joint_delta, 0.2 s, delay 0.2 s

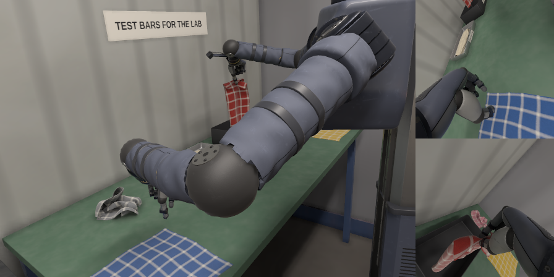R joints 30 74 -18 99 22 -108 85, 453 -639 330, 1 -28 -96, 5 -96 28, 0, tips 9 36 124, 18 47 124, 6 45 63, -10 43 56, -22 42 51. L joints 52 50 -69 95 93 -56 -51, 491 171 112, 1 1 -100, -13 99 1, 22, tips 15 -21 124, 15 -72 126, 7 -44 74, -10 -40 66, -21 -39 59. Torso joints 809. Base. Camera 156 809 530, 29 -90 -31, -96 -28 -9

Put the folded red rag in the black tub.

R575457470386430473487500t510538480i507467478m500499501r500500500l501499501 L500500500500500500500499t500500500i500500500m500500500r500500499l500500500 B500500500
